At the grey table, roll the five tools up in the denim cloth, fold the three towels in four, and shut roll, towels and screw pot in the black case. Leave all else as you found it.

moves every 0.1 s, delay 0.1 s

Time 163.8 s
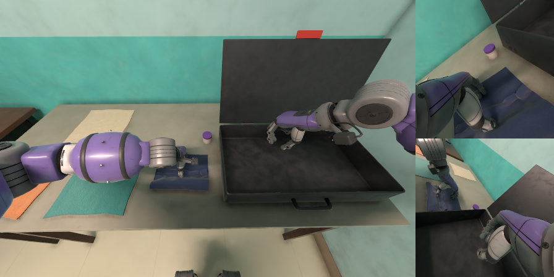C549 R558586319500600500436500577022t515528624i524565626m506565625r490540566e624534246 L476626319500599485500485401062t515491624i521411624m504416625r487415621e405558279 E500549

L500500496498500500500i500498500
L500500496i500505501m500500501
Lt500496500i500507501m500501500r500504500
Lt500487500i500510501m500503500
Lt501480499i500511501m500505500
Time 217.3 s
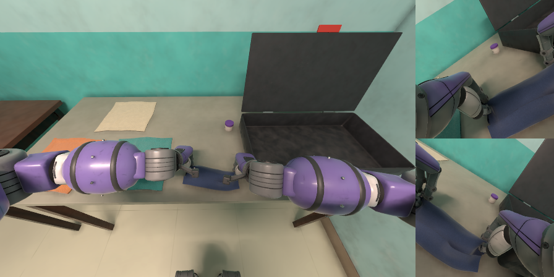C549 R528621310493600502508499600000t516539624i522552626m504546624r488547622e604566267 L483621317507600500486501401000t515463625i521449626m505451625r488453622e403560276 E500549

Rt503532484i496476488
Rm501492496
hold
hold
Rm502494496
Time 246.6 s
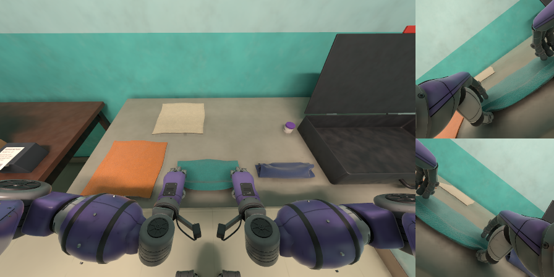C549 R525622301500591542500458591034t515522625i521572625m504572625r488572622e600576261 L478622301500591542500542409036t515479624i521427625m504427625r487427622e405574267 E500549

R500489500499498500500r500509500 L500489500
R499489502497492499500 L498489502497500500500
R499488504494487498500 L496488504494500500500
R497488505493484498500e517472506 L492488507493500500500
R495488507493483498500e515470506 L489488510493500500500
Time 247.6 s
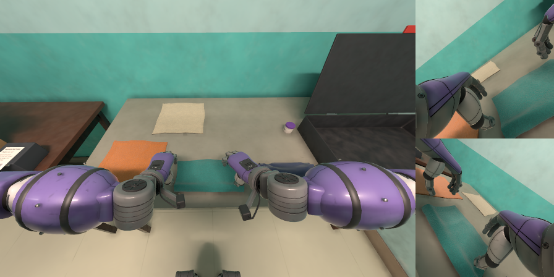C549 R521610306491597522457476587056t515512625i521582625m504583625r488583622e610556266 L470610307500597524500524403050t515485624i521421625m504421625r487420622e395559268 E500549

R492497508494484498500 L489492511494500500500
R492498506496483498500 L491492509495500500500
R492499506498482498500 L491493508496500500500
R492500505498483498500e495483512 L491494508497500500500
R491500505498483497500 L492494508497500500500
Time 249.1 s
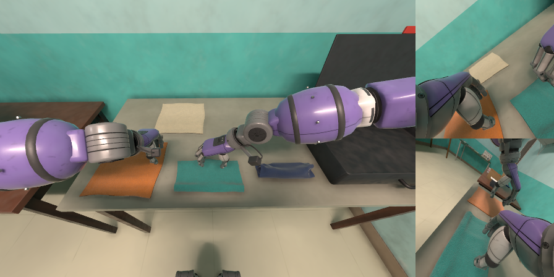C549 R505610313498600501401498512056t515512625i521582625m504583625r488583622e592527289 L457600319500600503500503400050t515485624i521421625m504421625r487420622e387543264 E500549

R492501500499490499500 L498498503498500500500
hold
hold
hold
R501512497
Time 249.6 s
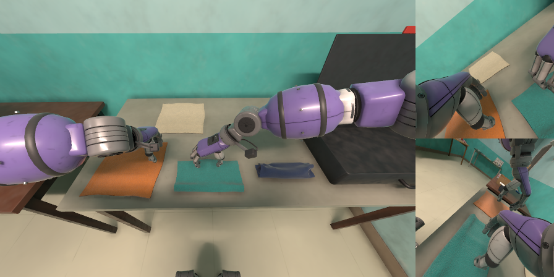C549 R502610314499600500400499500056t515512625i521582625m504583625r488583622e588530292 L456600320500600501500501400050t515485624i521421625m504421625r487420622e387542264 E500549

R501524494e497510502
R500527494e495512503
R500522496e496511502
R500517497e497509501
R501513498e498507500
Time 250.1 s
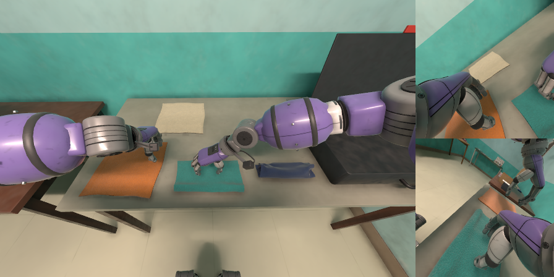C549 R502621311499600500400499500056t515512625i521582625m504583625r488583622e587534292 L456599320500600501500501400050t515485624i521421625m504421625r487420622e387542264 E500549

R501510499e498506500
R500508500e499505500 L500501500
R499506501e498504501
R499505500
R500504500
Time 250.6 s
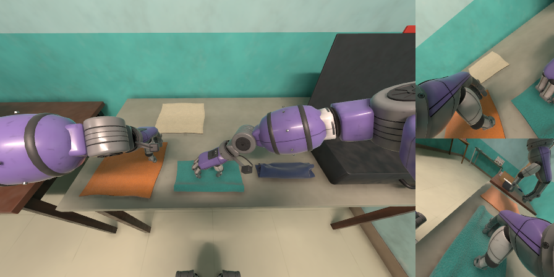C549 R502625311499600500400499500056t515511625i521582625m504582625r488583622e586538293 L456600320500600501500501400050t515485624i521421625m504421625r487420622e387542264 E500549

R501503500
Rm500500501
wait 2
Rt500505500i500495500m500495500r500495500
hold
Ri500495500m500495500r500495500
Rt500505500i500495500m500495500r500495500
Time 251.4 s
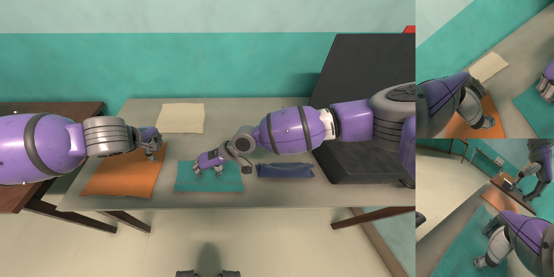C549 R502625311499600500400499500051t515513625i521579625m504579625r488579622e585538293 L456600320500600501500501400050t515485624i521421625m504421625r487420622e387542264 E500549

Ri500495500m500495500r500495500
Rt500505500i500495500m500495500r500494500
Rt500505500i500495500m500495500r500494500
Rt500505500i500495500m500495500r500494500
R501503499500499500500t500505500i500495500m500495500r500494500
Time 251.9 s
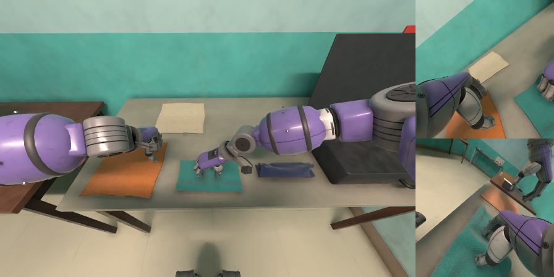C549 R502625311499600500400499500041t515517625i521573625m504572625r488572622e585538293 L456600320500600501500501400050t515485624i521421625m504421625r487420622e387542264 E500549

Rt500506500i500495500m500495500r500494500
Rt500506500i500495500m500495500r500494500
R500503500t500506500i500495500m500495500r500494500
Rt500507499i500495500m500495500r500494499
Rt500507499i500495500m500495500r500494499
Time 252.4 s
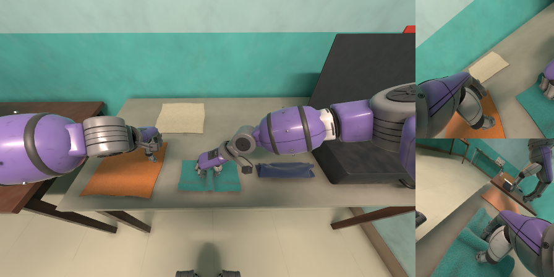C549 R502625311499600500400499499028t515522625i521566625m504565625r488563622e586538293 L456600320500600501500501400050t515485624i521421625m504421625r487420622e387542264 E500549

Rt500507500i500495500m500495500r500494500
Ri500494500m500495500r500495500
Rt500506500i500494500m500495500r500495500
Rt500508499i500493499m500495500r500494500
Rt500504499i500492499m500495500r500495500
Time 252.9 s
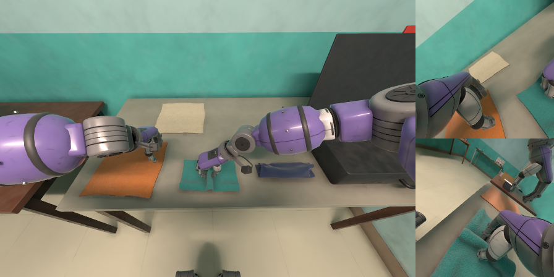C549 R502625311499600500400499499017t515527625i521559626m504558625r487554622e585538293 L456600320500600501500501400050t515485624i521421625m504421625r487420622e387542264 E500549

Rm500494499r500494500
Ri499498499m500494499
Rm500493499
Ri500497499m500498499r500499499
Rt502515496i500490497m500496497
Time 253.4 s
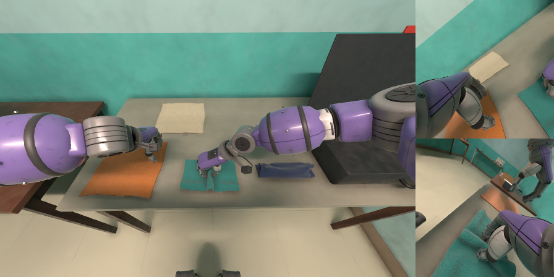C549 R502625311499600500400499499014t514526625i521557626m504554626r487547622e585538293 L456600320500600501500501400050t515485624i521421625m504421625r487420622e387542264 E500549

Rt503526492i499484495m501494496
Rt504533488i498481492m501491495
hold
Ri499481492
Rm500490496
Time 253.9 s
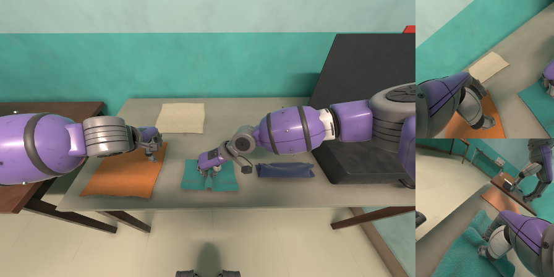C549 R502625311499600500400499499005t516534624i517554626m504553625r487547621e585538293 L456600320500600501500501400050t515485624i521421625m504421625r487420622e387542264 E500549

Ri500481492
Rt500528489i493484493
Ri494483492m501491495
Rt502528489i499481492m501490496
Rt501529488
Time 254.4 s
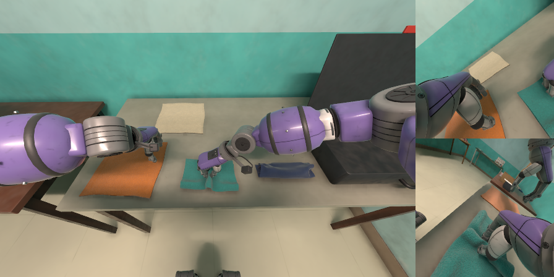C549 R502625311499600500400499499004t517534624i521553626m504552625r487547621e585538293 L456600320500600501500501400050t515485624i521421625m504421625r487420622e387542264 E500549

R501500499m501490495
R501496499i495481492m501490495
R501492499
R500490499t500530488
R500489500t501532487i497481491m502489495
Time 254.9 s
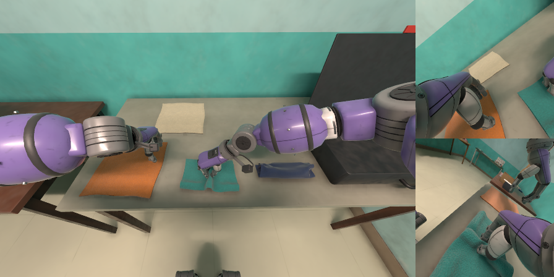C549 R502623311499600500400499499003t517533624i522551626m503551626r487547621e586537292 L456600320500600501500501400050t515485624i521421625m504421625r487420622e387542264 E500549

R500489500
R500490500i497480491
R500490500
R500493500
R500497500m499488494
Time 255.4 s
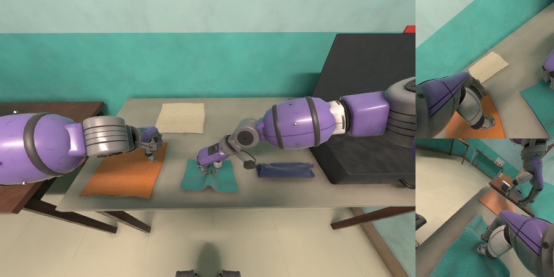C549 R502618311499600500400499500003t518533625i523552626m506551627r487547621e588534292 L456600320500600501500501400050t515485624i521421625m504421625r487420622e387542264 E500549

hold
hold
R500491500e500491500
R500482501
R499478501
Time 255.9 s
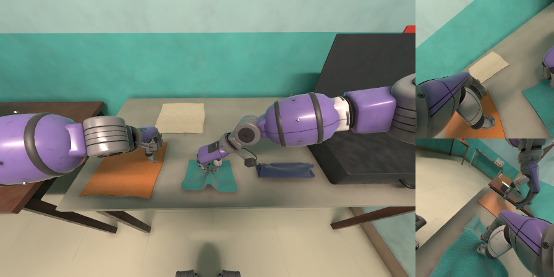C549 R502615311499600500400499500003t518533625i523551626m507551627r487547621e588532292 L456600320500600501500501400050t515485624i521421625m504421625r487420622e387542264 E500549

R499479500
R498479502
R498480502
R497479502e501487499
R495479503e499487500
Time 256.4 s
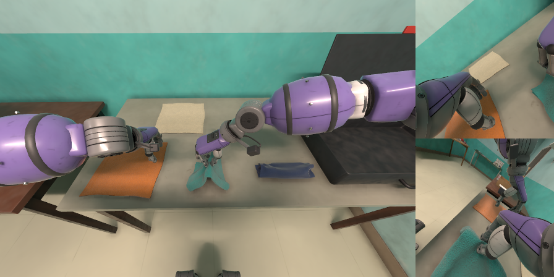C549 R501603312499600500400499500003t518533625i523551626m507551627r487547621e589526291 L456600320500600501500501400050t515485624i521421625m504421625r487420622e387542264 E500549

R493480504e494488502
R491482505e493492503
R486486505e490494505
R484491504
R489494503
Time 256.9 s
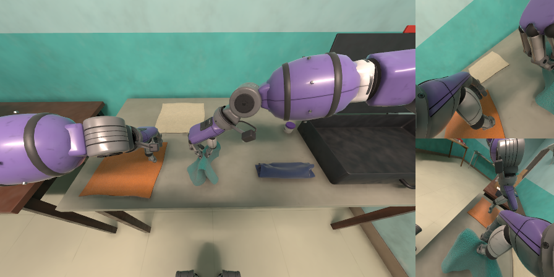C549 R496593314499600500400499499003t518533625i523551626m507551627r487547621e586520292 L456599320500600501500501400050t515485624i521421625m504421625r487420622e387542264 E500549

hold
hold
hold
hold
hold
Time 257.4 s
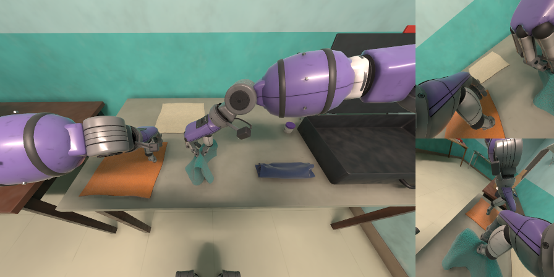C549 R494593314499600500400499499003t518533625i523551626m507551627r487547621e584520293 L456599320500600501500501400050t515485624i521421625m504421625r487420622e387542264 E500549

hold
hold
hold
hold
hold
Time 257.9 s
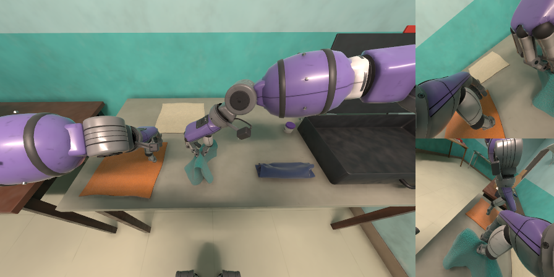C549 R494593314499600500400499499003t518533625i523551626m507551627r487547621e584520293 L456599320500600501500501400050t515485624i521421625m504421625r487420622e387542264 E500549

hold
hold
hold
hold
hold
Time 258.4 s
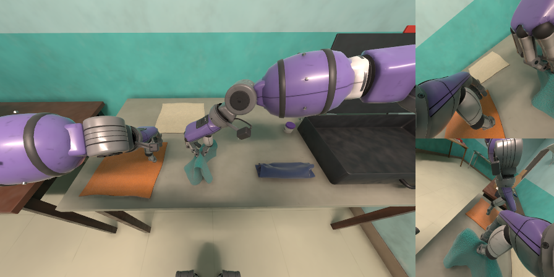C549 R494593314499600500400499500003t518533625i523551626m507551627r487547621e584520293 L456599320500600501500501400050t515485624i521421625m504421625r487420622e387542264 E500549

hold
hold
hold
hold
hold
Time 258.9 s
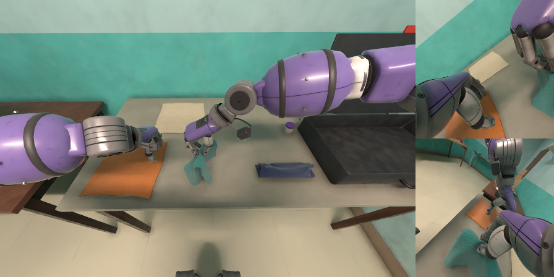C549 R494593314499600500400499499003t518533625i523551626m507551627r487547621e584520293 L456599320500600501500501400050t515485624i521421625m504421625r487420622e387542264 E500549

hold
hold
hold
hold
hold
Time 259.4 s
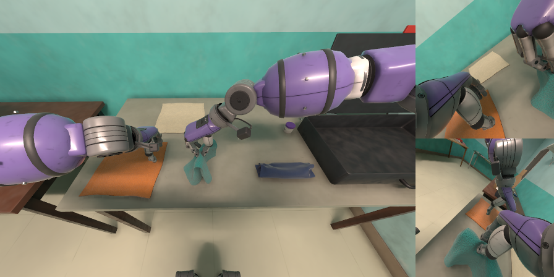C549 R494593314499600500400499499003t518533625i523551626m507551627r487547621e584520293 L456599320500600501500501400050t515485624i521421625m504421625r487420622e387542264 E500549

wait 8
R495499512
R490498523
R488499527
R488500527
R488499527e480506508
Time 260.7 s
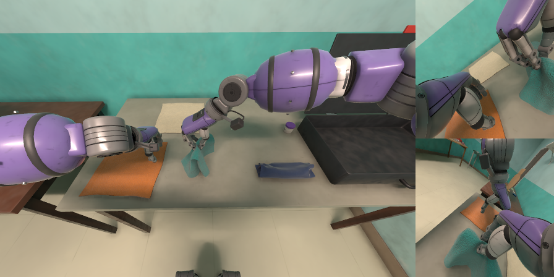C549 R491592322499600500400499499003t518533625i523551626m507551627r487547621e580523296 L456599320500600501500501400050t515485624i521421625m504421625r487420622e387542264 E500549

R488499527
R488501527
R488503528
R489504525
R492506520
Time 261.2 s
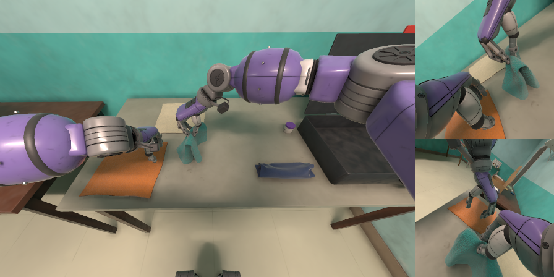C549 R484593337499600499400499499003t518533625i523551626m507551627r487547621e568529300 L456600320500600501500501400050t515485624i521421625m504421625r487420622e387542264 E500549

R501507511501500501500
R511508503501500502500
R522509501501501502500e519504496
R527510500500500502500e523505494
R528510500500500503500e524508493
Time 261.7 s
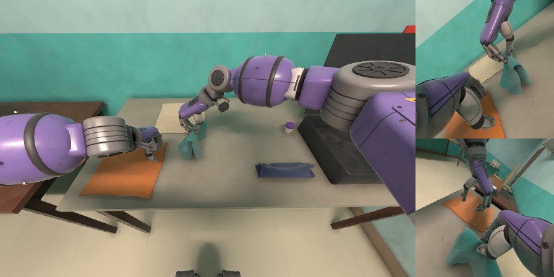C549 R487597343497600500400497500003t518533625i523551626m507551627r487547621e567533300 L456600320500600501500501400050t515485624i521421625m504421625r487420622e387542264 E500549

R526509500499500503500e523509491
R526506501500500503500e521508492
R526507500500500504500e521509491
R525507499500500504500
R525506500499500503500
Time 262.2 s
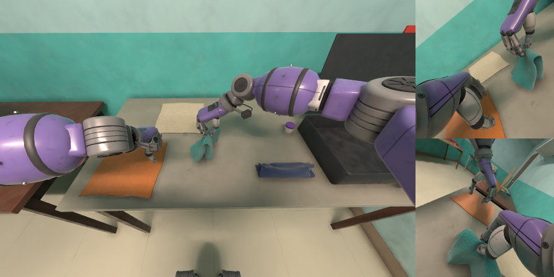C549 R501601343491600500400491500003t518533625i523551626m507551627r487547621e580538295 L456600320500600501500501400050t515485624i521421625m504421625r487420622e387542264 E500549

R524507500499500503500
R524507500500500504500m498487493
R524507500500500504500
R524508500500500504500
R522509500500500505500t501532486i496479490e511508492
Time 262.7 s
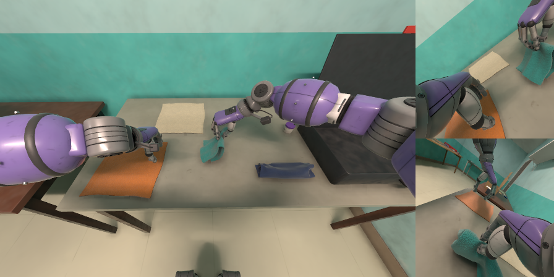C549 R514605343484599500401484500002t518533625i523552626m501549626r487547621e589543290 L456600320500600501500501400050t515485624i521421625m504421625r487420622e387542264 E500549

R522509500500500505500
R522509500500500504500
R522509500500500505500t501532487
R520510500500500505500
R520510500500500504500
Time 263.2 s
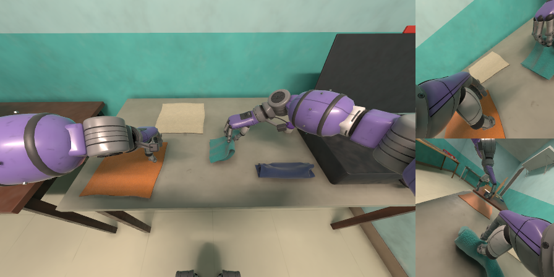C549 R526610343475597500403475500001t518535625i522553626m502549626r487547621e595549285 L456600320500600501500501400050t515485624i521421625m504421625r487420622e387542264 E500549

R519510500500500504500
R518509500499500504500
R518509500499500504500
R518510500500500504500
R516510500500500504500
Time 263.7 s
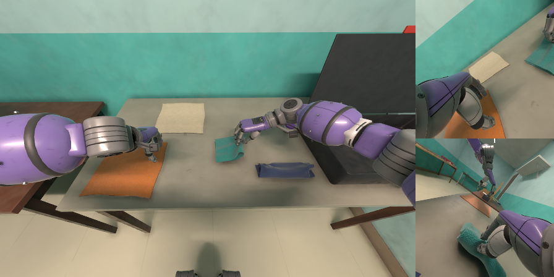C549 R536615343467594499406467500001t518536625i523554627m501550627r487547621e597554281 L456600320500600501500501400050t515485624i521421625m504421625r487420622e387542264 E500549

R515509500500500504500
R514508500500500503500
R513507500500500503500
R511507500
R510507500500500501500
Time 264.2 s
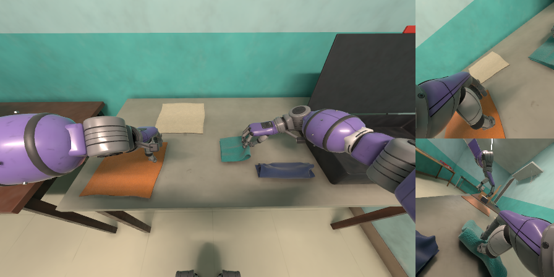C549 R544619343461592500408461500001t518536625i523554627m501550627r487547621e596558280 L456600320500600501500501400050t515485624i521421625m504421625r487420622e387542264 E500549

R509506500500500501500e495509499
R509506500500500502500e494510499
R508506500e495506501
R506505500500500501500e496503502
R503502500e498502501
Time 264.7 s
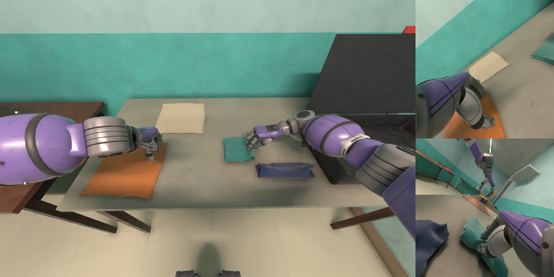C549 R549623343458591500409458500001t518536625i523554627m501550627r487547621e594562280 L456600320500600501500501400050t515485624i521421625m504421625r487420622e387542264 E500549

Re500501500
R501501500
hold
Rt501529487i496477490
Rt500521492i497485494m503495496r500505501
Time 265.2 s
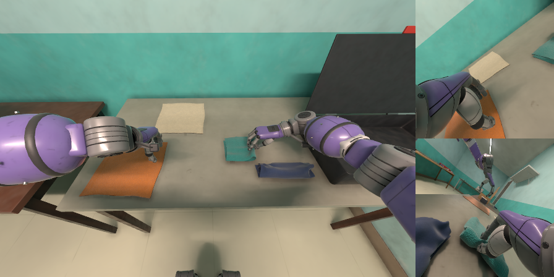C549 R550623343458591500409458500001t518536625i523554627m501550627r487547621e593563280 L456600320500600501500501400050t515485624i521421625m504421625r487420622e387542264 E500549

R500500500t498504497i498501498m502507498r499514501
R500498500t497492499i499511499m501513499r500516501
R500497501t497489500i500510498m501513499r501511499
R500496501t498489500i500512498m502514499r501509499
R499496500t499495501i500506500m501507500
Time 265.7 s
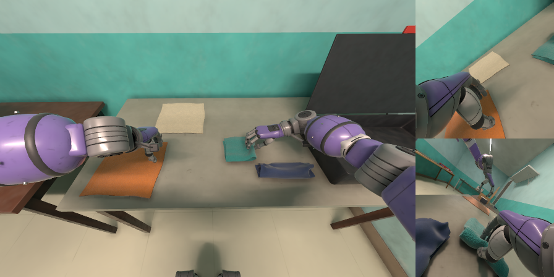C549 R550622343458591500409458500021t515528624i521564625m503564625r487563622e594562280 L456600320500600501500501400050t515485624i521421625m504421625r487420622e387542264 E500549

R500497500t500499500i500502500m500502500
hold
Rt500501500i500498500
hold
R500499500t500497500i500503500m500504500r500504500
R500495500t500494500i500507500m500507500r500507500
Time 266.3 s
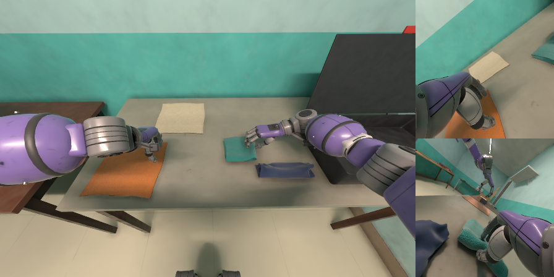C549 R550621343458591500409458500027t515526624i521567625m504568625r488568621e594562279 L456600320500600501500501400050t515485624i521421625m504421625r487420622e387542264 E500549

R500491500t500494500m500506500
R500489500
R499489500
R498489501500500496500
R496488502500500491500
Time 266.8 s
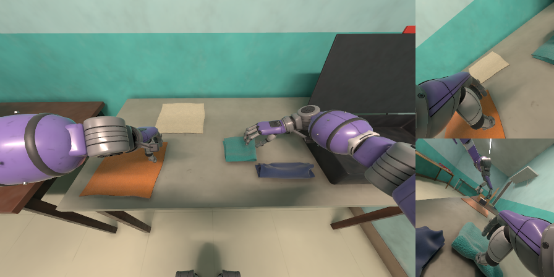C549 R550617343459591500409459500040t515520624i521574625m504574625r488575621e596560279 L456600320500600501500501400050t515485624i521421625m504421625r487420622e387542264 E500549

R492488504500500487500
R487488507500500486500
R483489510500500486500
R479489513500500485500e487480518
R477489515500500485500
